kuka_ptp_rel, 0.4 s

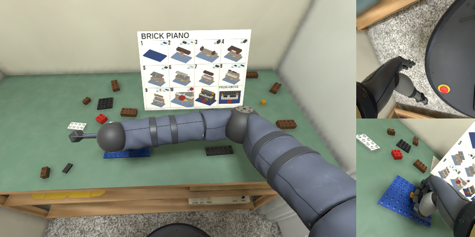R joints 68 -6 -91 93 31 -95 97, 449 161 811, 0 5 -100, 100 -1 0, 0, tips 18 38 107, 19 56 108, 6 44 74, -10 40 66, -22 39 59. L joints -25 6 1 60 0 -50 29, 33 270 345, -72 -21 -66, -53 -44 72, 96, tips 15 12 123, 21 -106 124, 4 -106 125, -13 -107 122, -28 -104 102. Torso joints 623. Base. Head -2 51. Camera 126 -3 1330, 64 -3 -77, -4 -100 0

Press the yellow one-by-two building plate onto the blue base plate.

R: PTP_REL {A1 -0.41, A2 -0.05, A3 -0.36, A4 -0.32, A5 -0.39, A6 0.37, A7 0.12}
R: GRIP(0.3)
R: SET_index({index_x 0.1, index_y -1.0, index_z -0.4})
